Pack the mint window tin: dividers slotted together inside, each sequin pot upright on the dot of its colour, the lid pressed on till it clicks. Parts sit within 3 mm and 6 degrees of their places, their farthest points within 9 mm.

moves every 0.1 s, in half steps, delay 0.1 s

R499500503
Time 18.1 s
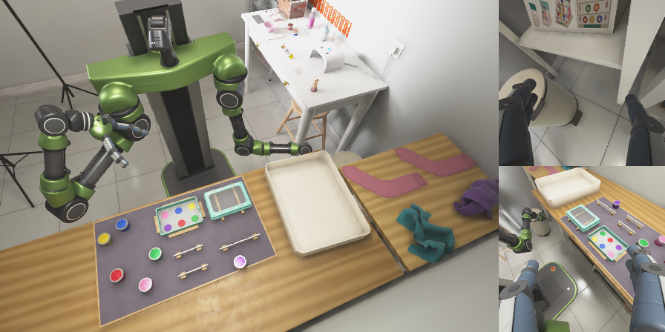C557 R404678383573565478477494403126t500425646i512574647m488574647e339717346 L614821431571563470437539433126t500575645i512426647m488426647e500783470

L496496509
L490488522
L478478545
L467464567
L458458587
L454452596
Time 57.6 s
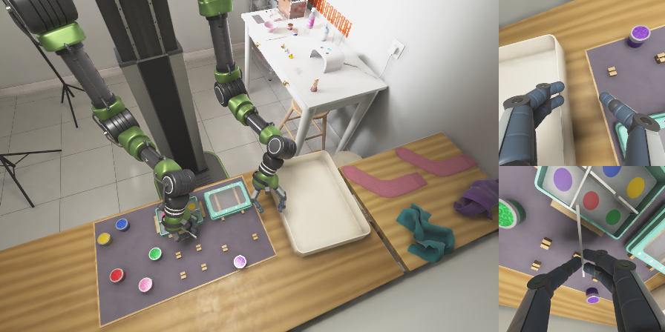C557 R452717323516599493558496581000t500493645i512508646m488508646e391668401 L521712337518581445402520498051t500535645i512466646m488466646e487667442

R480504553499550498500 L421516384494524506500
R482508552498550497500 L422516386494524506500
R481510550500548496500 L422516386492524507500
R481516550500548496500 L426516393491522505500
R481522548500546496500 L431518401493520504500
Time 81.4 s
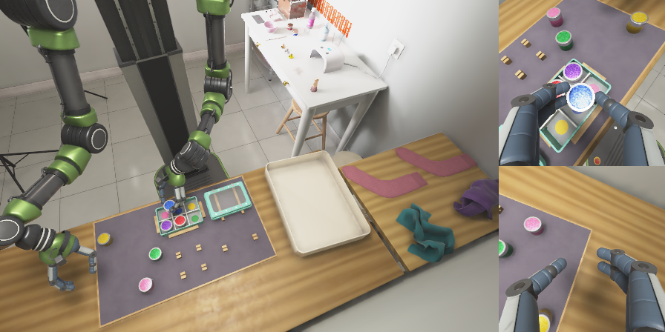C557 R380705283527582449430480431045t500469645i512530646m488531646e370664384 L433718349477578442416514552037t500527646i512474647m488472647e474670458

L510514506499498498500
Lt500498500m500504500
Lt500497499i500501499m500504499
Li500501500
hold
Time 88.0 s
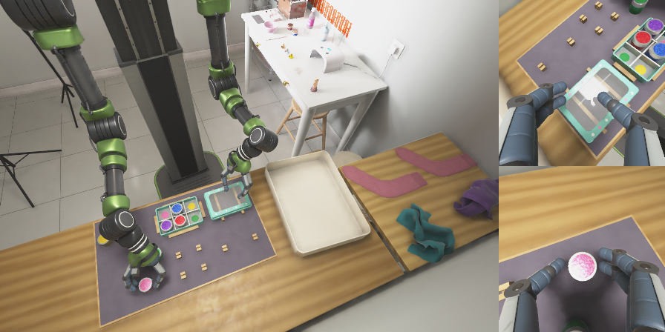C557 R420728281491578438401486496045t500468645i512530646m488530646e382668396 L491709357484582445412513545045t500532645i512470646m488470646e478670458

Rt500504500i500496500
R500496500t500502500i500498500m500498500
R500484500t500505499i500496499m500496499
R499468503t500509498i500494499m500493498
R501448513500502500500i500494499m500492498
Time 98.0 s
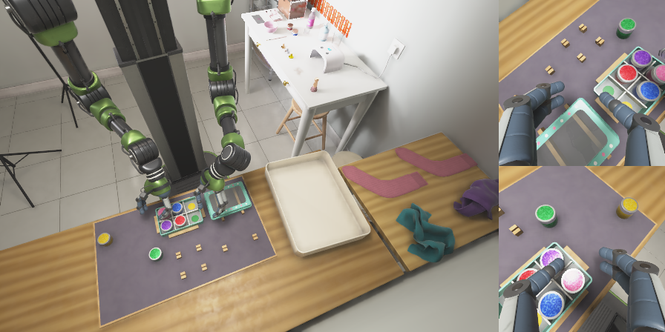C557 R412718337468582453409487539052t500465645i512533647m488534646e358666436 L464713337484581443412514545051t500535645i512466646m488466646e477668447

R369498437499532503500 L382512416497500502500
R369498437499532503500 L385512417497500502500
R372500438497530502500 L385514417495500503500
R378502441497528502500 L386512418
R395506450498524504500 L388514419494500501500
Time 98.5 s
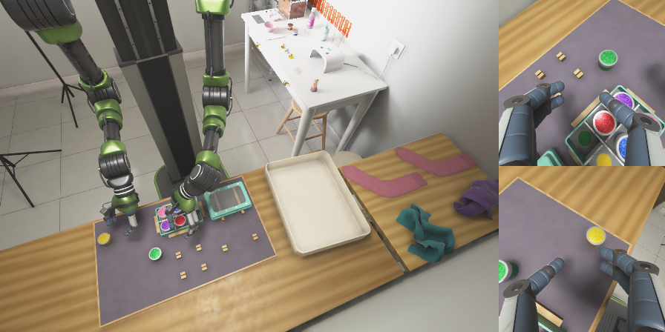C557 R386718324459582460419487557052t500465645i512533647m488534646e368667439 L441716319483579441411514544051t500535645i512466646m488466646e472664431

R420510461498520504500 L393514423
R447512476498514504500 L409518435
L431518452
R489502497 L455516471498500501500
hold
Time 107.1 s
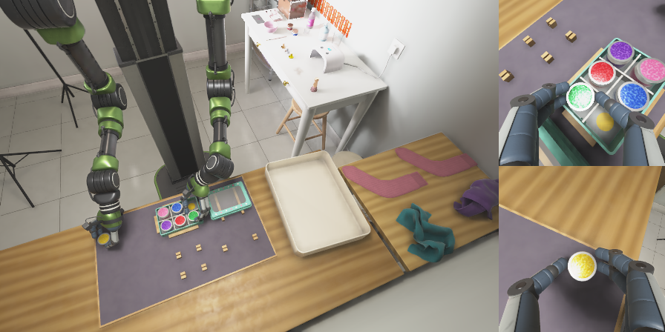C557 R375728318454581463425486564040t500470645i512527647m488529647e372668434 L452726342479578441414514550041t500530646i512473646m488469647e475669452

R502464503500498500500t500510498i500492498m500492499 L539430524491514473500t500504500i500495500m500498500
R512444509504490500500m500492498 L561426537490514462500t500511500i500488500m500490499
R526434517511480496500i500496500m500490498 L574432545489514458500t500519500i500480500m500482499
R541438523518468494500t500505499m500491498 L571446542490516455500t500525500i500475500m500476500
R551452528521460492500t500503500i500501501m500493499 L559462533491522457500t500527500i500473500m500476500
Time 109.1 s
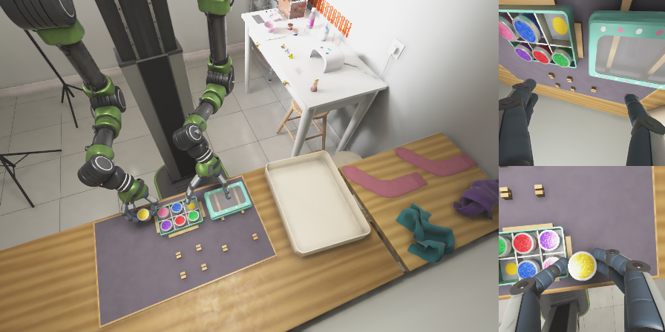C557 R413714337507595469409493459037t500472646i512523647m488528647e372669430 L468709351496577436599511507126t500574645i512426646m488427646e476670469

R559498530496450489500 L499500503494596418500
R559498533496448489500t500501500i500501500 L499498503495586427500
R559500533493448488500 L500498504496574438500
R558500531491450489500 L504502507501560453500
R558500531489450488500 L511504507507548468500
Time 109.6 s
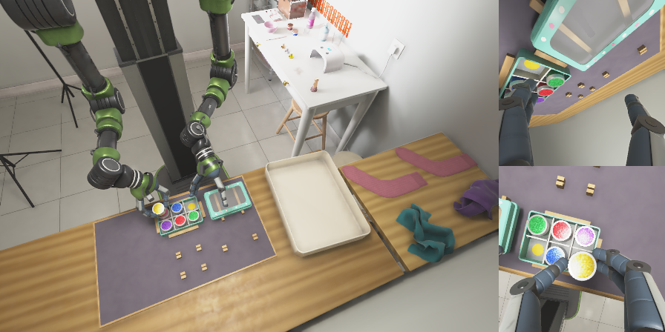C557 R426714343525593472428498430037t500472646i512524647m488528647e371669428 L468709351497577437578462450126t500574645i512426646m488427646e478669479

R558500531489450488500 L520510511518536483500
R558502531488450486500 L529512513524526493500
R558504529486452487500 L532514516530520499500
R558508531483454487500 L534514515532520503500
R558514531481454488500 L532514516533520504500
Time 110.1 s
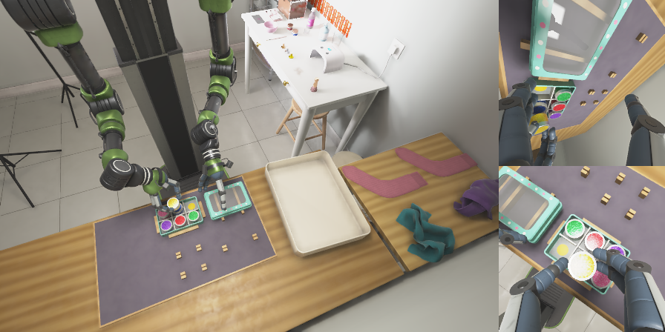C557 R438715349541588475456495410037t500472646i512524647m488528647e371670425 L473712353491586449560464428126t500574645i512426646m488427646e476669479

R555520531480456486500 L532516516533520504500
R544528523484464488500 L532518516533520504500
R531532517488476491500 L532520516534522506500
R518526511493486495500 L534522515534522506500
L532522516532522507500
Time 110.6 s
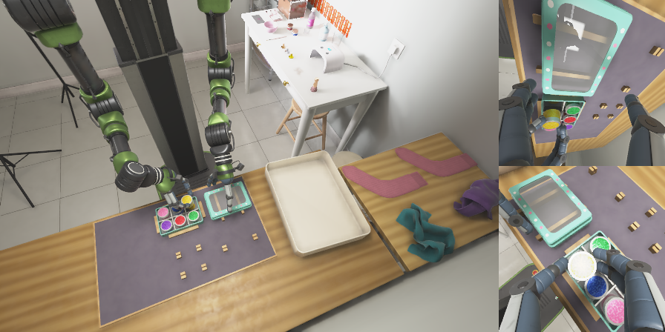C557 R447720354554581477479487403037t500472646i512524647m488528647e371670424 L479716356482594472550484415126t500574645i512426646m488427646e474670472

L527522514525524507500
L521522513519524505500
L514516508511518503500
L507508505
hold
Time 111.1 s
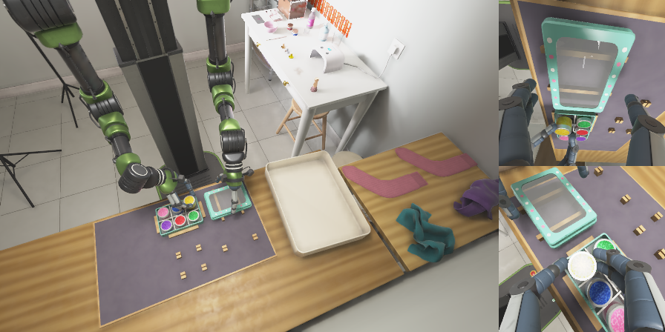C557 R448721354555581478481486403037t500472646i512524647m488528647e371670424 L484720359476597490537499407126t500574645i512426647m488427646e474670466

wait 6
L498500501
hold
hold
R500510500 L497508499
R500522500500502500500 L496516498
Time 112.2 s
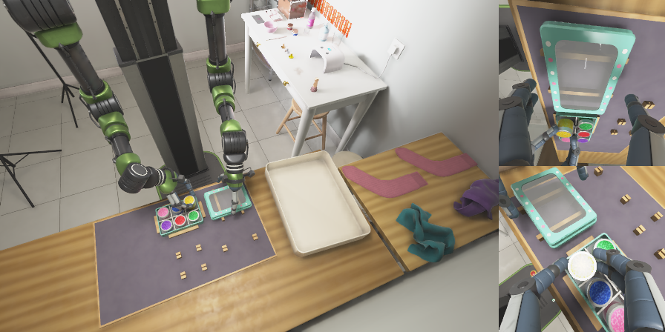C557 R448721354555581478481486403037t500472646i512524647m488528647e371670424 L484721359476597490536499407126t500574645i512426647m488427646e474670466

R500532500 L496528498
R500534500 L497532499501500502500
R501524502 L498534501
L500528500
R499504503 L500518500
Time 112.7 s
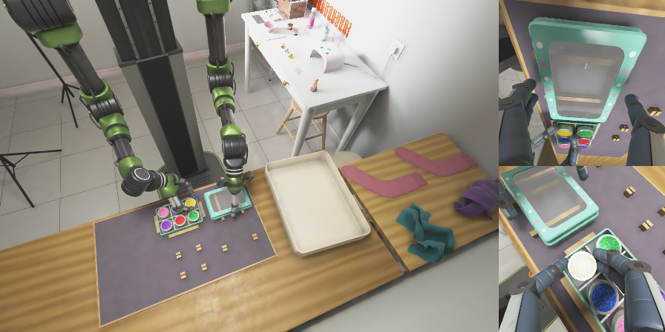C557 R448727354555581477480486403037t500472646i512524647m488528647e371670423 L484727358475596491536500407126t500574645i512426647m488427646e475670465

hold
hold
L499500503
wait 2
Rm500499500 Lt500491500i500509500m500509500
R501498502m500499500 L500500500t500488500i500512500m500512500
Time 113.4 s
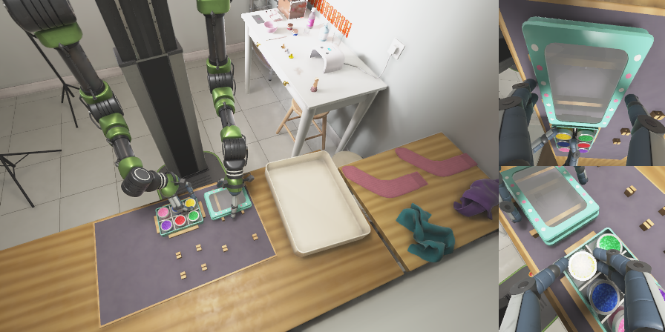C557 R448727354555581477480486403037t500473646i512524647m488528647e371670423 L484728358475596491536500407126t500573646i512428647m488429647e475670465

Rt500498500i500502500m500501500 Lt500489500i500511500m500511500
R501494502t500497500i500503500m500503500 Lt500497501i500502501m500502501
R501480502t500495500i500505500m500504500 Lt500492503i500506503m500504502
R498462501 L499500503t500485504i500512504m500509503
R491438496499502503500i500504500m500501500 Lt500485503i500513503m500511502
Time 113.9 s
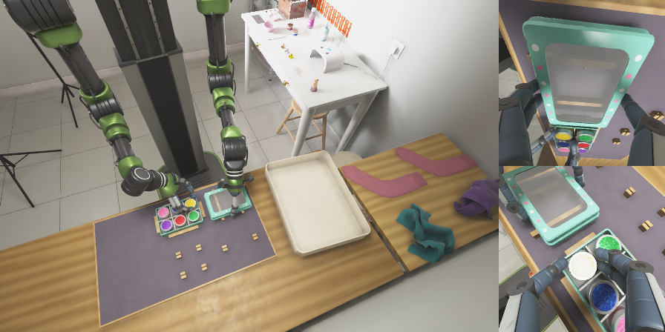C557 R448725354555581477480486403044t500469646i512528647m488532647e371670424 L484728358475596491536500407111t500564647i512434647m488437648e475670465

R482420485499504503500t500497500i500505500m500502499 L499500503t500485502i500514502
R462418467498510508500t500489500i500512500m500510499 L499488503
R442428448497516511500t500481500i500519500m500518500 L496474500
R420448431495522515500t500475500i500525500m500524500 L478458494i500514502m500511501
R406468418493526516500t500474500i500525500m500527500 L454452485
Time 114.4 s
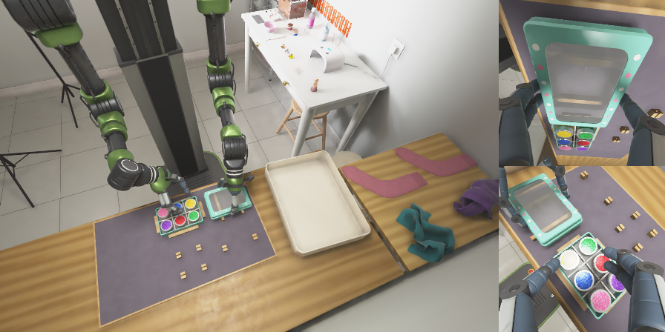C557 R440710346548583472474484405080t500451646i512547647m488548647e372670423 L483725358475596491536500407110t500563647i512435647m488438648e475670465

R398484411491528517500t500475499i500526499m500525499 L426458476
R395492406489530518500t500484499 L406472469
R392496405489532518500t500491499i500510499m500509499 L389484465
R391500404488532519500 L381492463
R391500404487532517500i500501500 L377496460500500500500
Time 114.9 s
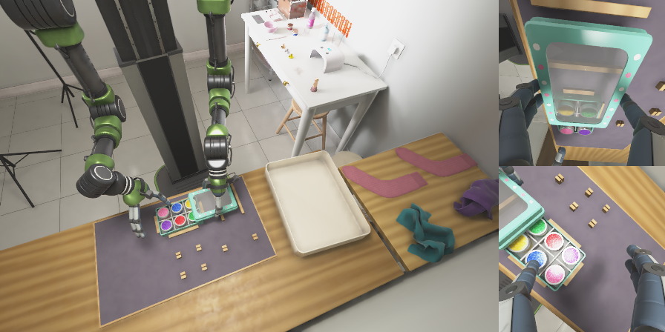C557 R419708327532585459457474413126t500425645i512574646m488574646e375670418 L465720352476597491536500407110t500563646i512435647m488438647e475670460

R392500405487532517500 L378498462
R396498408486530515500 L384500463
R401498414485528513500 L393502467
R419498429485524511500 L415508473
R440498449489518509500 L439510482
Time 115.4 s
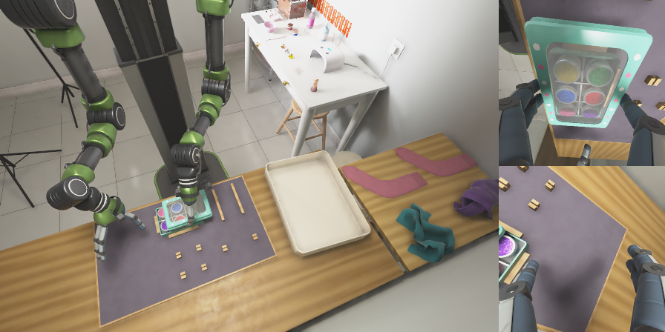C557 R398709308514583446444462426126t500425645i512574646m488574646e376670410 L443720344476597491536500407110t500563646i512435647m488438647e471669449

R464498470 L464508491
hold
hold
hold
hold
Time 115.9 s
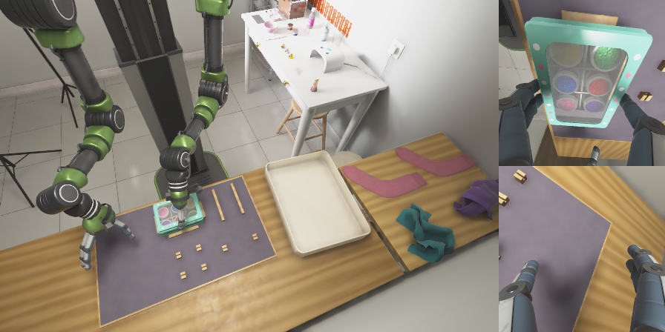C557 R394709304510582443442458430126t500425645i512574646m488574646e376670409 L438722343476597491536500407110t500563646i512435647m488438647e470668447

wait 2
L499504503499500498500
L498510501500500496500
L498518501
L498520501500500496500
L501522502
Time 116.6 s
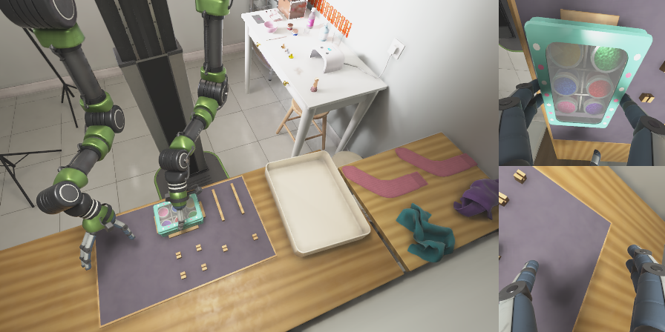C557 R394709304510582443442458430126t500425645i512574646m488574646e376670409 L438724342478597491536500407110t500563646i512435647m488438647e469668447

L499522503
hold
hold
L502502503
hold
hold
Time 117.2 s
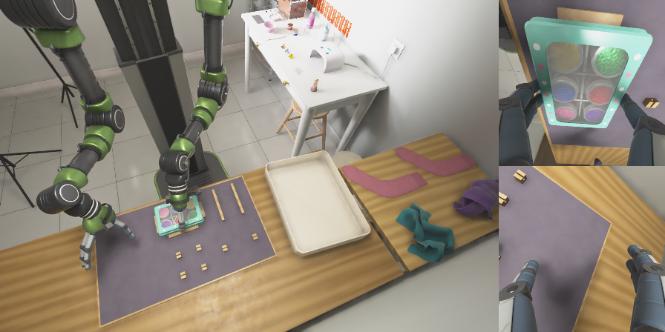C557 R394709304510582443442458430126t500425645i512574646m488574646e376670409 L438727342478597491536499407110t500564646i512435647m488438647e469668446

Lt500493501i500507501m500505501
L502500503t500501500i500501500m500501500
Lt500501500i500499500m500499500
Lt500502500i500497500m500497500
Lt500503501i500496501m500496501
L501496502
L499484503i500499500m500498500
L499470503t500502500m500497500
L499458503t500502499i500500499m500497499
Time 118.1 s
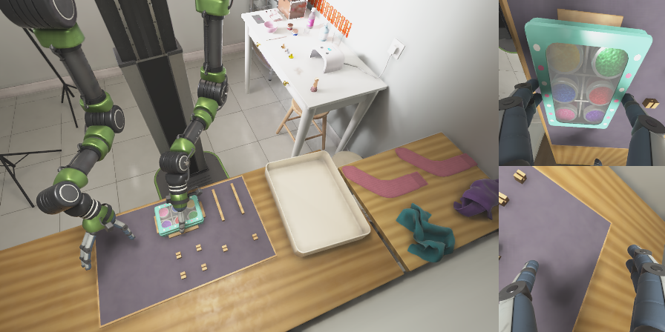C557 R394709304510582443442458430126t500425645i512574646m488574646e376670409 L438726342478597491536499407120t500569647i512430647m488433648e469668447

L500456500t500499499i500502499m500502499
L500468500502500496500t500491499i500511500m500510499
L500482500504500491500t500490500i500512500m500511500
L498494501505500485500t500490500i500511500m500511500
L498500501504500484500t500489500i500511500m500511500
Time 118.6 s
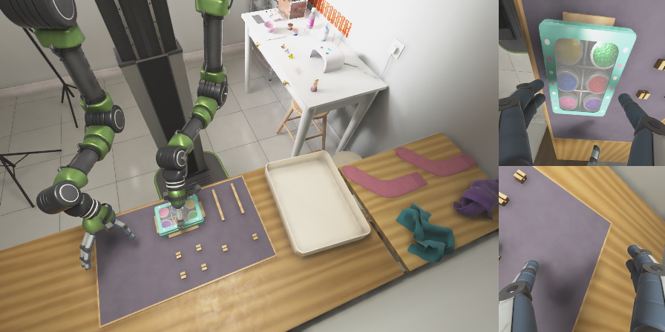C557 R394709304510582443442458430126t500425645i512574646m488574646e376670409 L438720342481598492536499407103t500561646i512441647m488441647e468668445

L498500501505500485500t500490500i500510500m500510500
L501502502507500484500t500496500i500505500m500504500
L501502502507500484500t500497500i500503500m500503500
L500502500506500483500t500499500
L498502501506500483500t500494500i500505500m500505500
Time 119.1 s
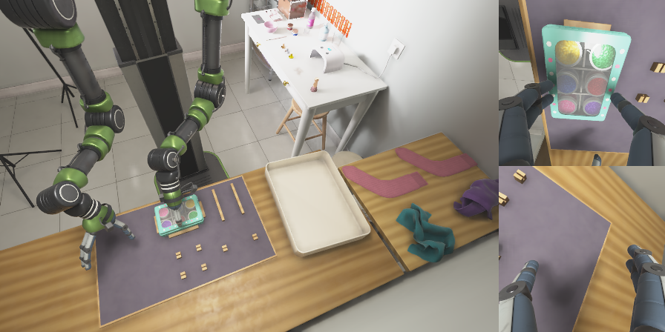C557 R394709304510582443442458430126t500425645i512574646m488574646e376670409 L438720342492600496536500407084t500552646i512451647m488450647e466667441

L498502501505500485500t500501500i500501500m500501500
Lt500494500i500505500m500505500
L501500502501500495500t500500499i500499500m500499500
hold
hold
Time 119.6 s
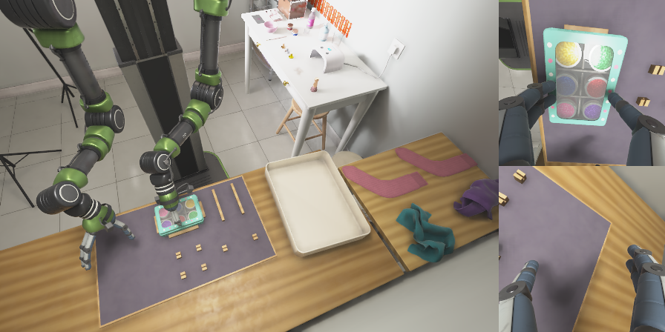C557 R394709304510582443442458430126t500425645i512574646m488574646e376670409 L438721342500600499536499407077t500548646i512454647m488454647e464666439

L501498502t500501500
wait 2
L499504503
L501512502
L501518502
L501518502
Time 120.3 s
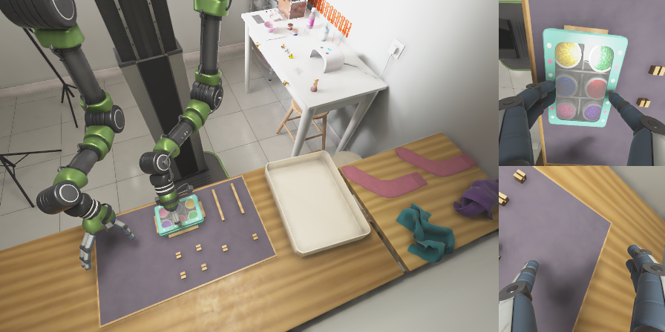C557 R394709304510582443442458430126t500425645i512574646m488574646e376670409 L438722342500600499536499407080t500549645i512452647m488452647e464666439

L502520503
L500524504
L500530504
L500534504
hold
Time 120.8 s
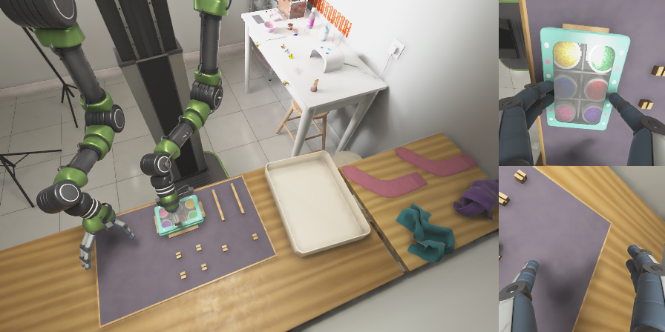C557 R394708305510582443442458430126t500425645i512574646m488574646e376670408 L438723342499600500536501407081t500549645i512451646m488451646e464665437

L501532506m500502501
hold
Li500502502m500503502
Li500503502
hold
L502524508i500503502
L502508508m500504502
L502486508t500510500i500495502m500495502
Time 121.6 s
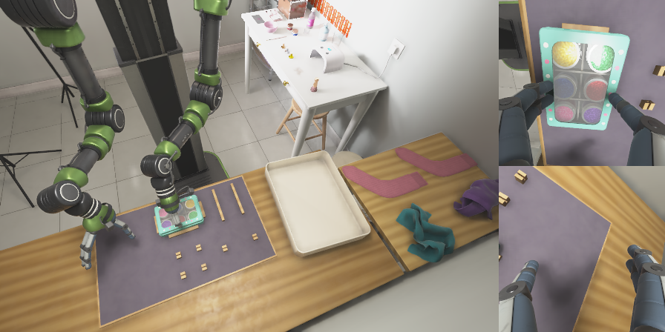C557 R394708305510582443442458430126t500425645i512574646m488574646e376670408 L438723341499600502535502406081t500549645i512451646m488451646e464665437

L504460511t500519500i500484502m500485502
L511436523487500498500t500530498i500471499m500474500
L522420543479500503500t500520499i500483499m500478498
L536426569469500506500t500508499i500490498m500489498
L549438589461500509500
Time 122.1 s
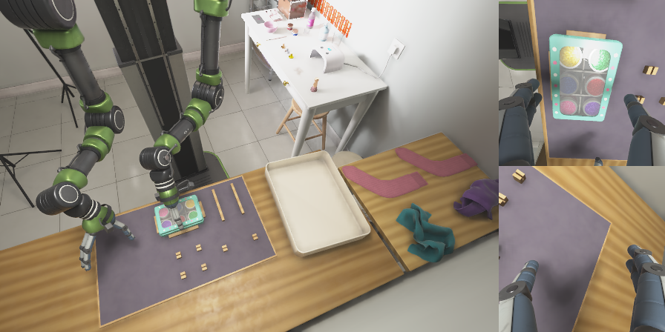C557 R394709304510582443442459430126t500425645i512574646m488574646e376670409 L440714345499600495536495407126t500577645i512428647m488426647e468668447

L556450601455500510500t500498501
L561458606452500509500
L556466597457500509500
L544472581466500508500
L529482555475500505500
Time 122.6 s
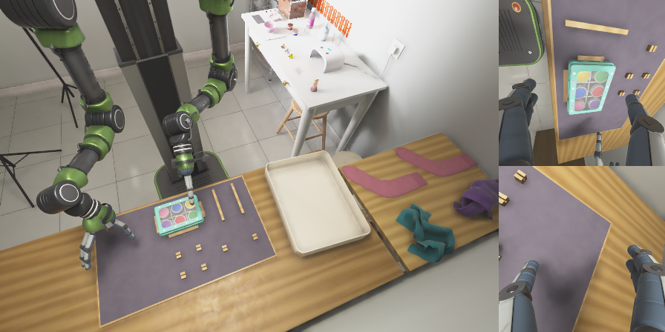C557 R394708304510582443442458430126t500425645i512574646m488574646e376670408 L450705363493594466537470412126t500575646i512426646m488426647e481669480

L515490530
hold
hold
hold
hold
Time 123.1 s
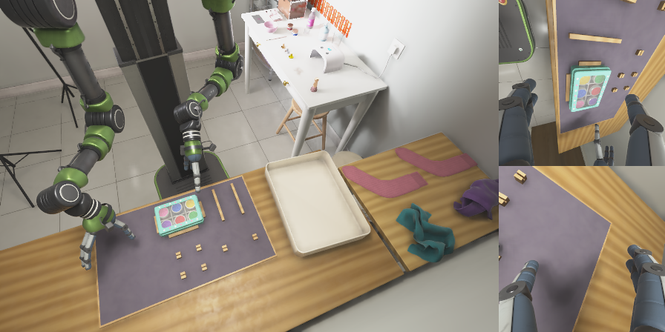C557 R394709304510582443442458430126t500425645i512574646m488574646e376670408 L453703368491590458537464415126t500575646i512426646m488426647e484667486

hold
hold
hold
hold
hold
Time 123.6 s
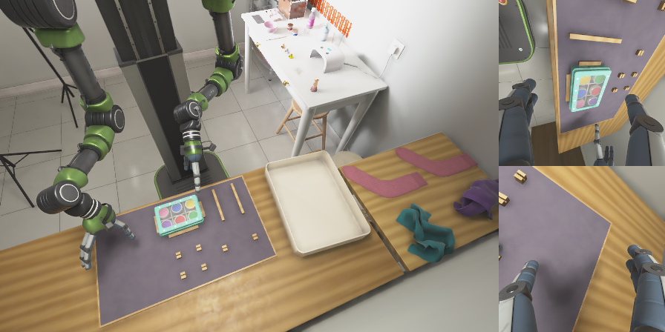C557 R394709304510582443442458430126t500425645i512574646m488574646e376670408 L453703368491590458537464415126t500575646i512426646m488426647e484667486

hold
hold
hold
hold
hold
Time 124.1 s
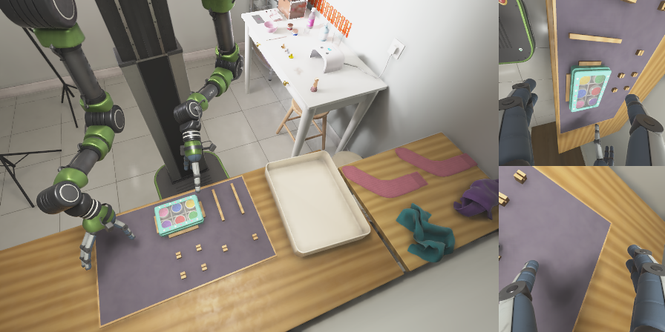C557 R394709304510582443442458430126t500425645i512574646m488574646e376670408 L453703368491590458537464415126t500575646i512426646m488426647e484667486

done
